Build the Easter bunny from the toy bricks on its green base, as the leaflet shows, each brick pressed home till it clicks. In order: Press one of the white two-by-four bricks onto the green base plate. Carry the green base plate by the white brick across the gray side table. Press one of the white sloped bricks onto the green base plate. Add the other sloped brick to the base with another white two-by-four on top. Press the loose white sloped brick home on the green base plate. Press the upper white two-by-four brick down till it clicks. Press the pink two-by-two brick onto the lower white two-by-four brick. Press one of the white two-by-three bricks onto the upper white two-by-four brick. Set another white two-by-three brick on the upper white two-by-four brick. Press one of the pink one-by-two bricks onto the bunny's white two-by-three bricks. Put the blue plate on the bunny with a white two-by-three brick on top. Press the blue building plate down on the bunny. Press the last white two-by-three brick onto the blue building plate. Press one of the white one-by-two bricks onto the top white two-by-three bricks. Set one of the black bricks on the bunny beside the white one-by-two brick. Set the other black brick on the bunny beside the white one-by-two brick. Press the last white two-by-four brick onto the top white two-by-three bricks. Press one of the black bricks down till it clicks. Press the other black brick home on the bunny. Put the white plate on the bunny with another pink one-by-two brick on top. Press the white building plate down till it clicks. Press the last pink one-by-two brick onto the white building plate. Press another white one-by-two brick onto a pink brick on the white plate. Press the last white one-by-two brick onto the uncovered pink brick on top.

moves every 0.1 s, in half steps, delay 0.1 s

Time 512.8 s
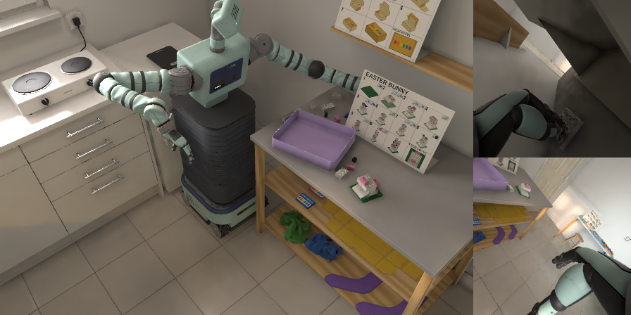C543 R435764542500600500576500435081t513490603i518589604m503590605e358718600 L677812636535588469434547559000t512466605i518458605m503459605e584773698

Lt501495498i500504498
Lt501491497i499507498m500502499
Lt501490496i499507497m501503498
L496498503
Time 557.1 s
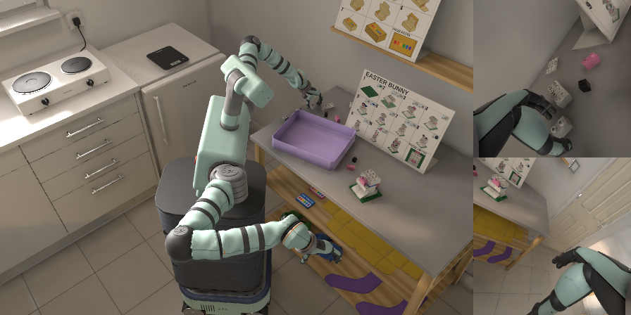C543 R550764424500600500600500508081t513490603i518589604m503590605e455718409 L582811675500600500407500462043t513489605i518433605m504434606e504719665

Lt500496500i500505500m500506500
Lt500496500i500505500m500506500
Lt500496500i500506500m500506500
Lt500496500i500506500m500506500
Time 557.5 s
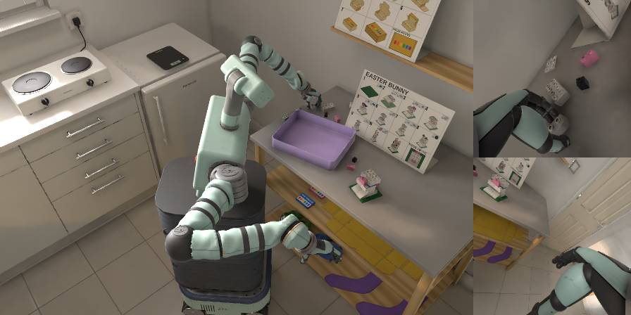C543 R550764424500600500600500508081t513490603i518589604m503590605e455718409 L582812675500600500408500462032t513484605i518439605m504441606e505720665

Lt500495500i500506500m500506500
Lt500495500i500506500m500506500
Lt500495500i500506500m500506500
Lt500495500i500506500m500506500
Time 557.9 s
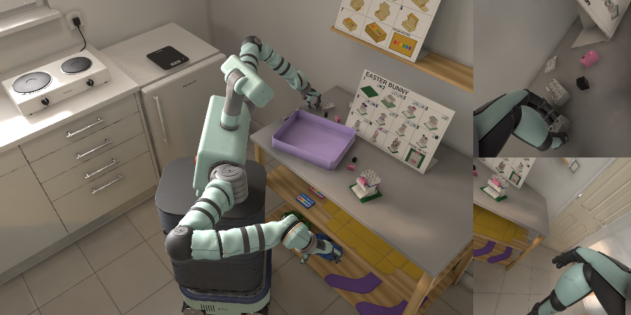C543 R550764424500600500600500508081t513490603i518589604m503590605e455718409 L582812675500600500408500462019t513479605i518446606m504449606e505720665

Lt500495500i500506500m500506500
Lt500499500m500501499
Lt500494498i500503498m500502498
Lt500489497i499505498m500503498
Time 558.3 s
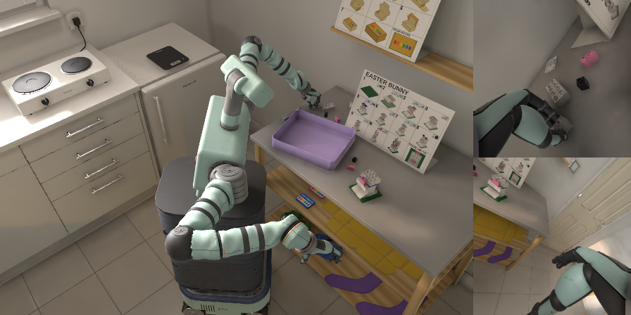C543 R550764423500600500600500508081t513490603i518589604m503590605e455718409 L582812675500600500408500462013t513477605i518451606m504453607e505720665

Lt501486496i499506497m500504498
Lm500505498
Li500508498m500506498
Li500508498
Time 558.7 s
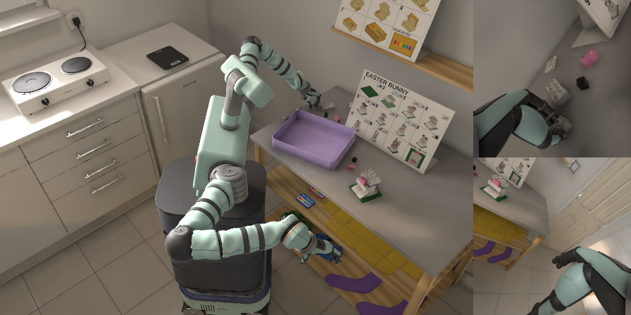C543 R550764424500600500600500508081t513490603i518589604m503590605e455718409 L582812675500600500408500462011t513475604i517451605m504453606e505720665

hold
L500492500
L498480499
L501468488
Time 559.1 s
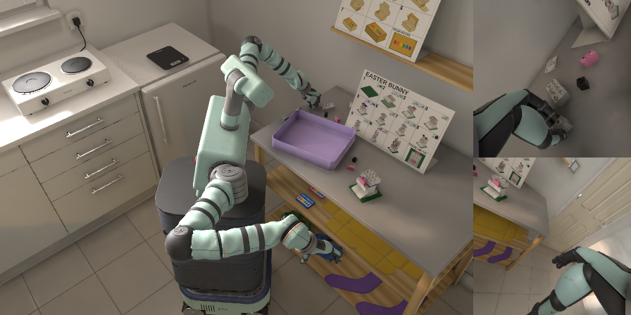C543 R550764424500600500600500508081t513490603i518589604m503590605e455718409 L582812675500600500408500462011t513476605i518452606m503453606e504720665

L505454469
L514450443500502500500
L521454416
L527460398500502500500
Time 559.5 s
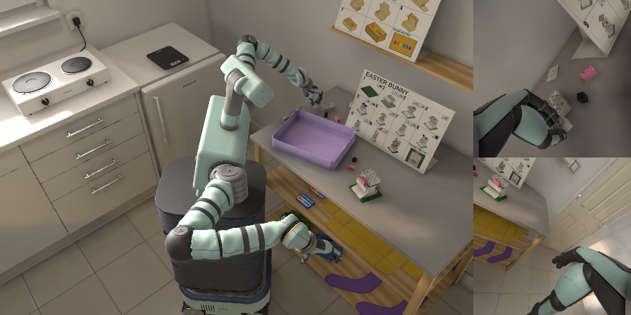C543 R550764424500600500600500508081t513490603i518589604m503590605e455718409 L584803668500600500407500462011t513476605i518452606m503453606e500719665

L529462392499504502500
L527464391499504502500
L528464390
L528462390498504499500
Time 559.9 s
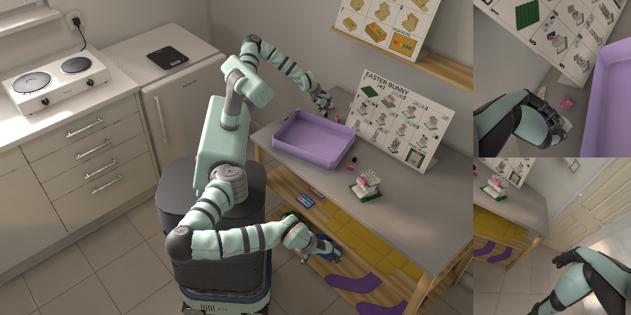C543 R550764423500600500600500508081t513490603i518589604m503590605e455718409 L589795645500600500407500464011t513476605i518452606m503453606e507718664

L527462391
L527464391500502500500
L528466390500504500500e584480462
L528470390
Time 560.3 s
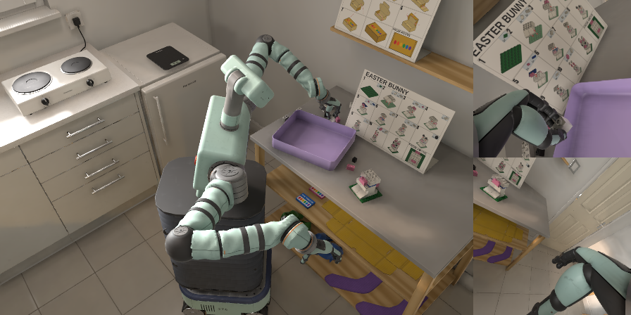C543 R550764423500600500600500508081t513490603i518589604m503590605e455718409 L595787620500600500406500466011t513476605i518452606m503453606e522717660

L528476390500504500500
L529486388
L528494387498504499500
L528498387
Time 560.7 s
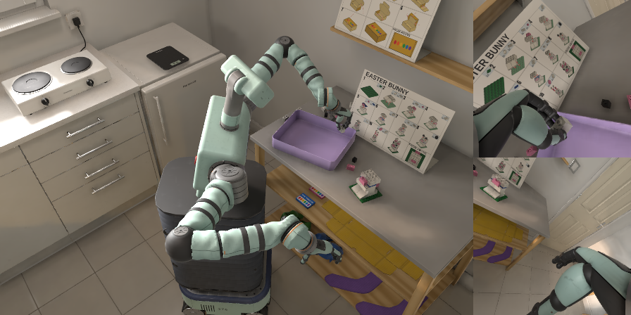C543 R550764423500600500600500508081t513490603i518589604m503590605e455718409 L601783594500600501405500469011t513476605i518452606m503453606e541713646

L529498388
L528498387501504498500e566496402
L528498387e558496396
L529498388498504499500
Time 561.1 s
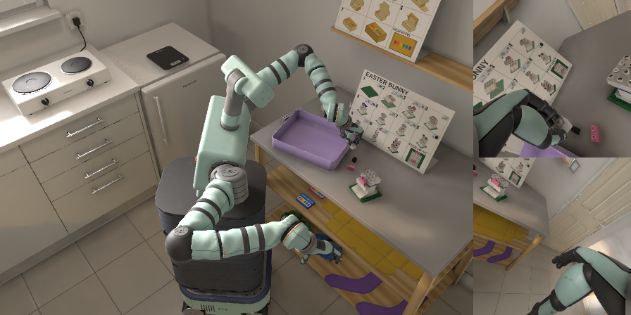C543 R550764423500600500600500508081t513490603i518589604m503590605e454718409 L608783568500600501404500471011t513476605i518452606m503453606e558712626

L528498390498504499500
L526500396
L522506412500502497500
L516510437500504497500
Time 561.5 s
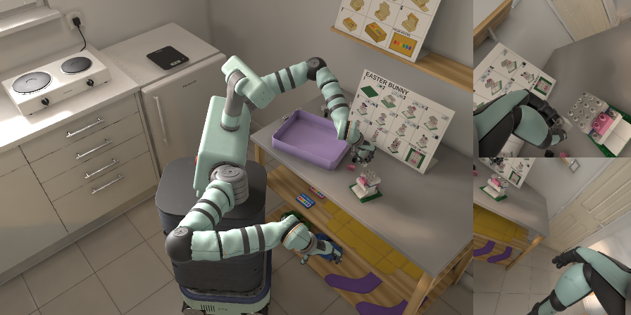C543 R550764423500600500600500508081t513490603i518589604m503590605e454718409 L614784543500600501404500472011t513476605i518452606m503453606e566714602

L509510467
L504508491
hold
hold
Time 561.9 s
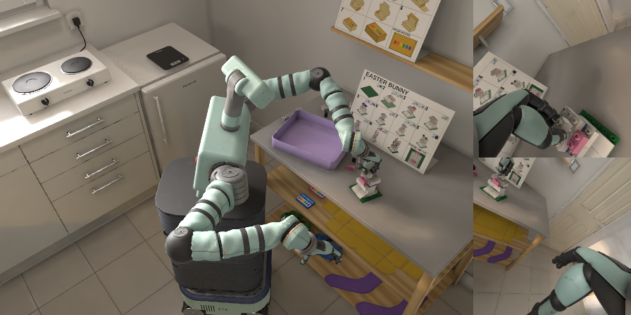C543 R550764423500600500600500508081t513490603i518589604m503590605e454718409 L616787533500600502403501474011t513476605i518452606m503453606e568717593

hold
hold
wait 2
L496498505
hold
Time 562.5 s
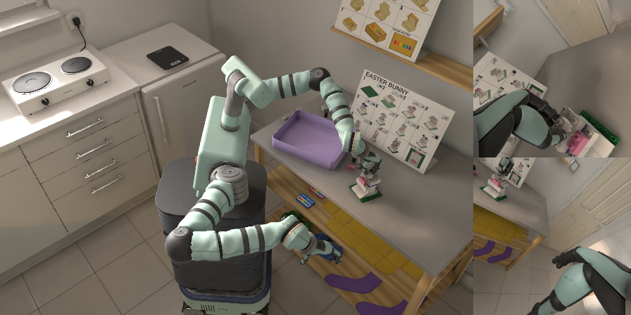C543 R550764423500600500600500508081t513490603i518589604m503590605e454718409 L616787533501600501403501474011t513476605i518452606m503453606e568717593

hold
hold
L498502503500498497500
L496508505501496496500
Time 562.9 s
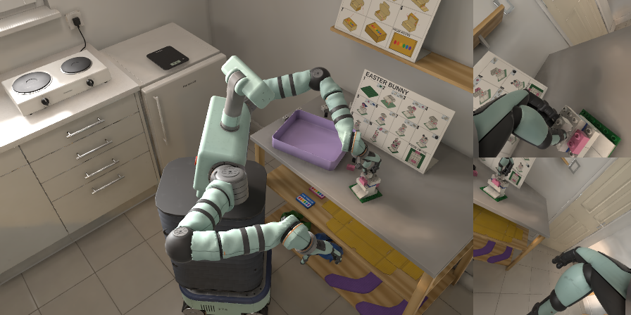C543 R550764423500600500600500508081t513490603i518589604m503590605e454718409 L616787534501600501403501474011t513476605i518452606m503453606e568717594

L496508505
L498506503500498497500
hold
L498500503
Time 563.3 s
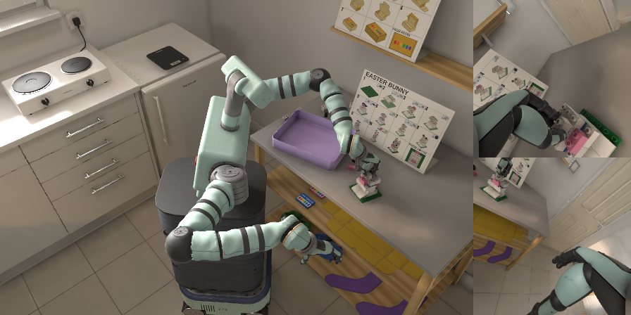C543 R550764423500600500600500508081t513490603i518589604m503590605e454718409 L616789534504600501404504472011t513476605i518452606m503453606e568718593

hold
hold
L500500503
hold
L500500503
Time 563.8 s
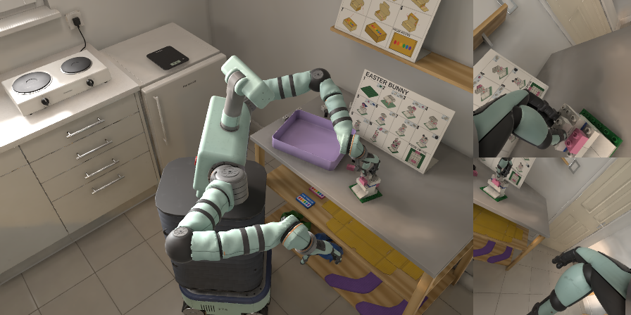C543 R550764423500600500600500508081t513490603i518589604m503590605e454718409 L616789534504600501404504472011t513476605i518452606m503453606e568718593

hold
L499498502500498500500
L498498503
L498498503500500500500
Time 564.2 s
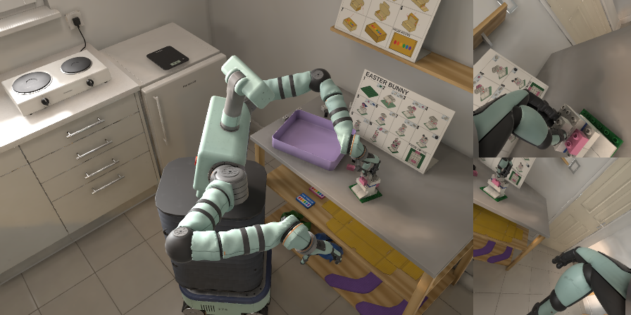C543 R550764423500600500600500508081t513490603i518589604m503590605e454718409 L616789534503600501404504471011t513476605i518452606m503453606e568718593

Lt501484496i499510496m500506497
L499502502t503475490i499516492m501510494
L499506502t504467485i498521489m501513493
L498510503t504466484
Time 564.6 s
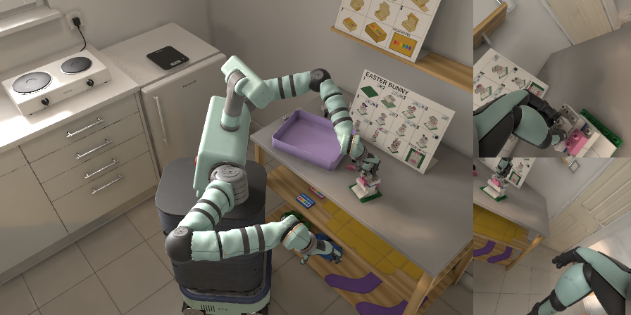C543 R550764423500600500600500508081t513490603i518589604m503590605e454718409 L616789534503600502404504471010t513476605i520453605m504454606e568718593

L498512503m499511495
Lt504467484m499511494
hold
L499502504
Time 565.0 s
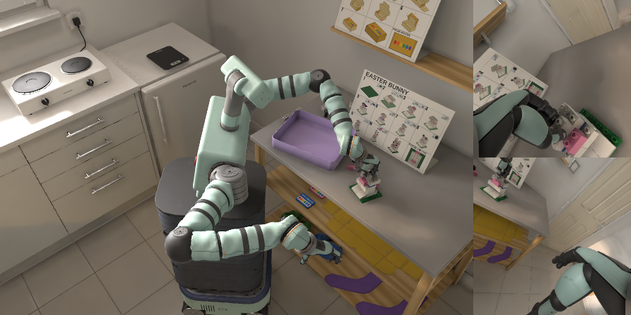C543 R550764423500600500600500508081t513490603i518589604m503590605e454718409 L616790534504600501404504471009t513475604i519453605m504453606e568719593

L500498503
L500498503
hold
hold
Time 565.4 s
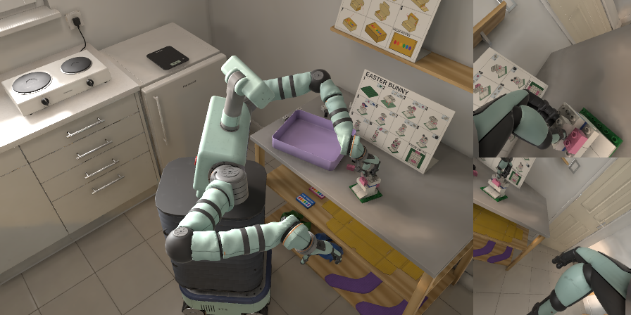C543 R550764423500600500600500508081t513490603i518589604m503590605e455718409 L616790534503600501404503471010t513475604i519453605m506453606e568719593

Lt502482494i498511495m499506497
Lt500501500i500501500m500501500
Li500499500m500499500
L498496503t500501500i501499500m501499500
L496490502t500501500i500498500m501498500
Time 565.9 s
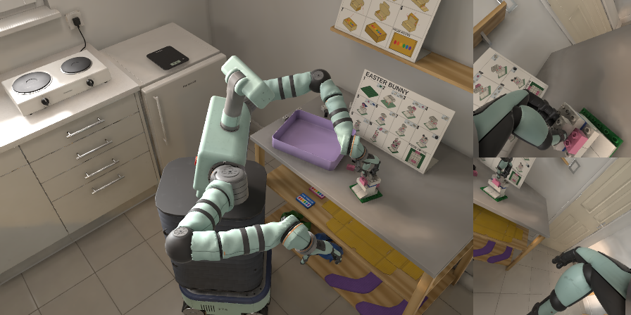C543 R550764423500600500600500508081t513490603i518589604m503590605e454718409 L616790534503600501404504471013t513477605i519452606m506452606e568719593

L497482500t500502500i500498500m500497500
L499472502t500505499i500492499m499491499
L499468502t500504500i499493500
L497472500t499500500m498494500
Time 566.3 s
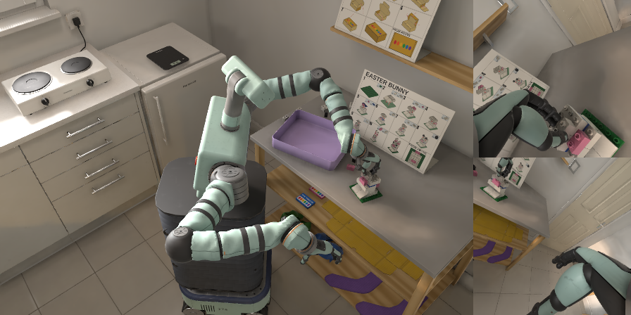C543 R550764423500600500600500508081t513490603i518589604m503590605e454718409 L616787535503600502404504471019t513480604i519448605m506448606e568717593

L496478502m498498500
hold
hold
Lt500499500
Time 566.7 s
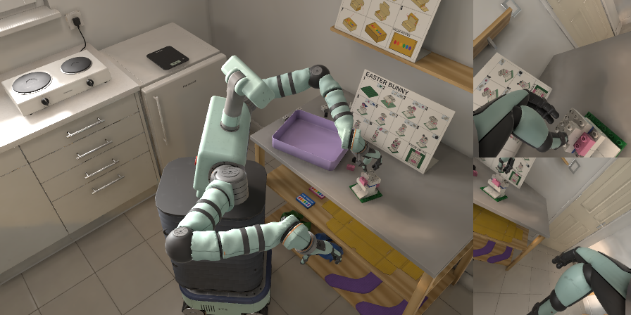C543 R550764423500600500600500508081t513490603i518589604m503590605e454718409 L616783534503600501404504471025t513480604i518443606m504442605e567715594

L499496502
Li500499500
Lt500503501i499495501m500503498
Lt500513502i498485502m500514488
Lt500523501i496476500m501520474
Lt500526498i496475497m502515465
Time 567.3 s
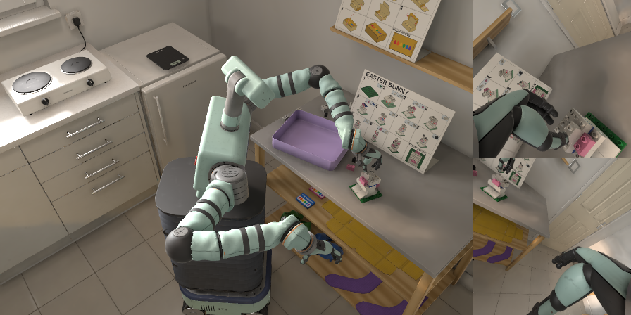C543 R550764423500600500600500508081t513490603i518589604m503590605e454718409 L616783534503600502404504471029t512484606i517436607m503448601e567715594

Lt500519497m501507472
Lm501502487
Lm500501495
Lm500500497
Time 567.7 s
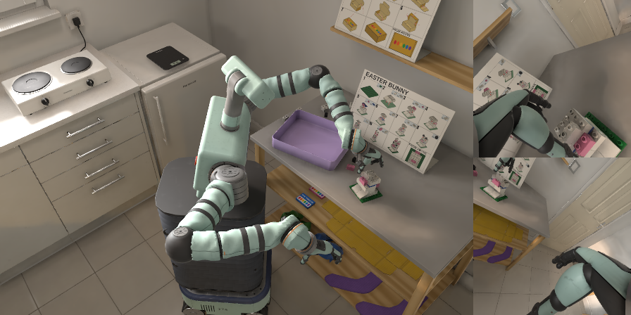C543 R550764423500600500600500508081t513490603i518589604m503590605e454718409 L616783534503600502404504471059t512509604i513412604m505464566e567715594

hold
L498498506500502500500t500493501i499502500
L497494518499510502500t500488501i499507501
L495492534499522502500t500485501i500512501
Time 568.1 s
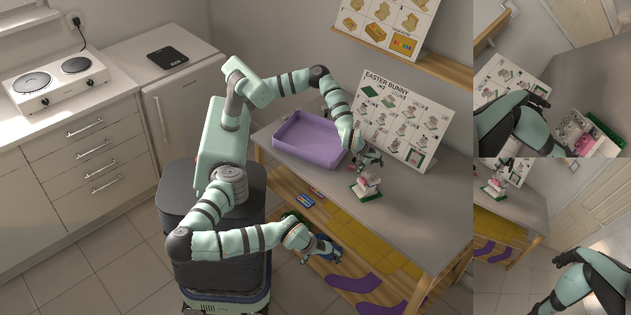C543 R550764423500600500600500508081t513490603i518589604m503590605e454718409 L616783535503600502404503473056t513506604i513413604m505464563e567715594

L495498561498542503500t500488500i500515501
L494508587498558506500t500488500i500513500
L492528603499568504500t500494500i500511500e461534632
L491546607499572502500t500494500i500505500e450538624
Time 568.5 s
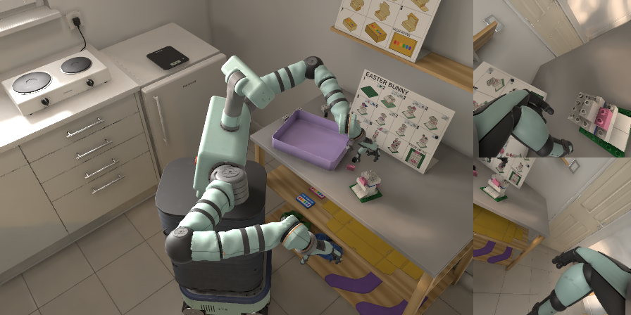C543 R550764423500600500600500508081t513490603i518589604m503590605e454718409 L616784550500600500400500508031t513490605i512430605m505464563e564717614

L490554606499574502500t500499500i500501500
L490558602499572502500t501494500i501504500m500500499
L494558587500558500500t500498500i500502500m500499500
L495554565498542499500t500497500i500505500m500500499
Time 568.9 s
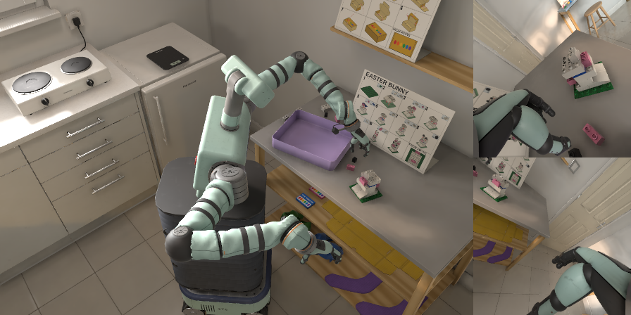C543 R550764423500600500600500508081t513490603i518589604m503590605e454718409 L614797572500600501419499559024t513486605i513435605m505464562e553725638

L497540538498524499500t500501500i500499500m500500501
L498524516500510500500i500499500
L498510503
hold
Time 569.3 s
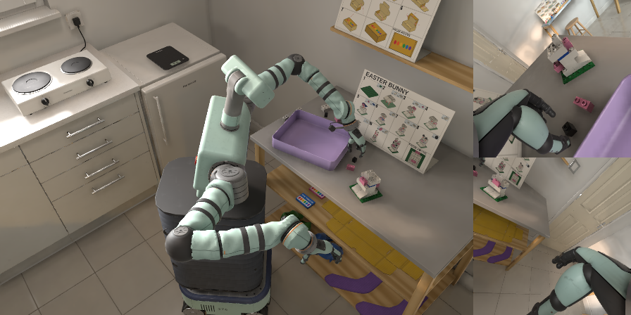C543 R550764423500600500600500508081t513490603i518589604m503590605e454718409 L614805579500600500429500571024t513486605i513436605m505463563e550731643

L497498500m500500499
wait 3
L498496499
hold
hold
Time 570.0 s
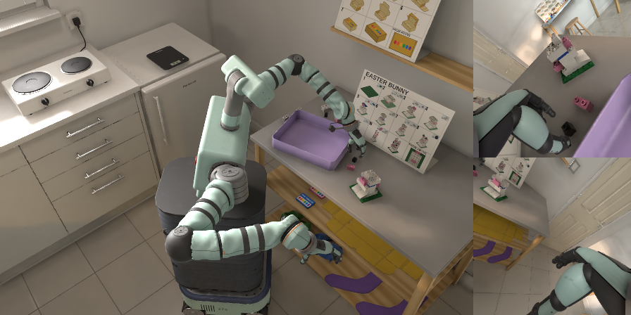C543 R550764423500600500600500508081t513490603i518589604m503590605e454718409 L614805579500600500429500571024t513486605i513436605m505463562e550731643

L498498499
hold
hold
L497504500t500495500i500505500
L497512500
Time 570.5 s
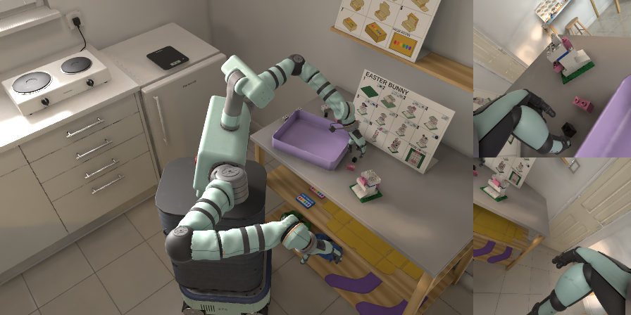C543 R550764423500600500600500508081t513490603i518589604m503590605e454718409 L614805579500600500429500571024t513486605i513436605m505463562e551731643

L499520502t500495500i500505500
L500528500500498500500t500495500i500505500
L498524499t500495500i500505500
L497516500t500495500i500505500
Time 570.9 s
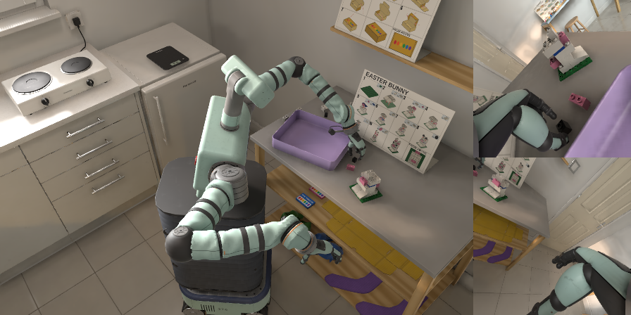C543 R550764423500600500600500508081t513490603i518589604m503590605e454718409 L615810579500600500429500570016t513481605i513441605m505464562e552734642

Lt500495500i500505500
Lt500495500i500506500
Lt499495500i500506500
Lt500495500i501506500
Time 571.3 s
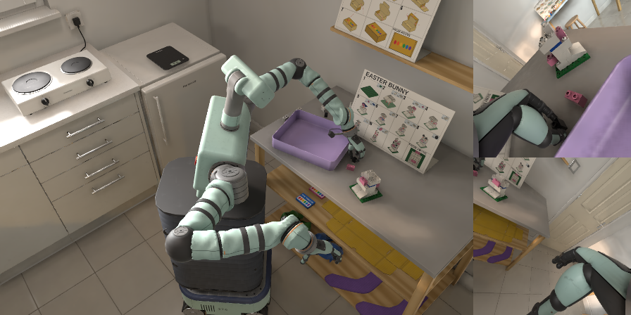C543 R550764423500600500600500508081t513490603i518589604m503590605e454718409 L614813579500600500429500570007t513475605i513447606m505464562e552735642

Lt500496499i500504499
L499498502t501492497i501508497m500500498
Lt501488496i502511495m500500497
L497496500
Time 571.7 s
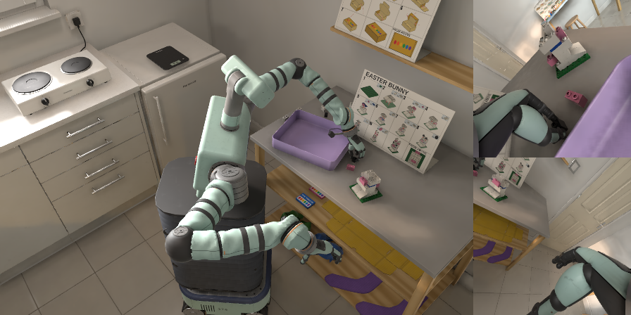C543 R550764423500600500600500508081t513490603i518589604m503590605e454718409 L615813579500600500429500570005t513474605i513450606m505463562e552735642

L498486499t501487496i502512496m500500497
L498472496498498499500
L499450484498490499500m500500497
L501432471500480500500e509460484
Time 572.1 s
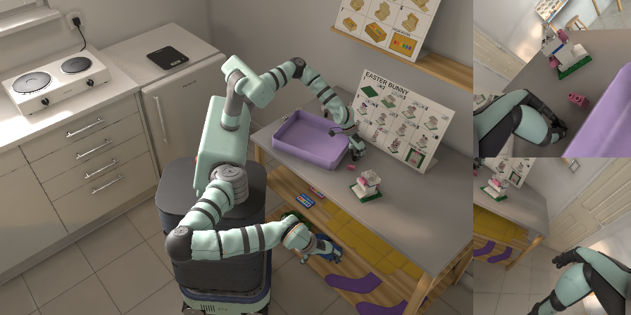C543 R550764423500600500600500508081t513490603i518589604m503590605e454718409 L615810578500600500428500570004t513473605i513450605m505463558e552734642

L502422450502468501500
L504416434500458500500m500500498
L505416425500452500500
L506418420500448500500
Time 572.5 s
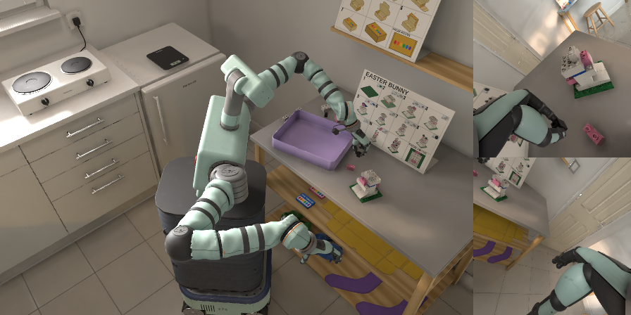C543 R550764423500600500600500508081t513490603i518589604m503590605e454718409 L615794568500600500414500551004t513473605i513450606m505463556e554724637

L505434415500444500500m500499498
L506454410500440500500
L508478404500438500500e540468366
L506496403500438500500
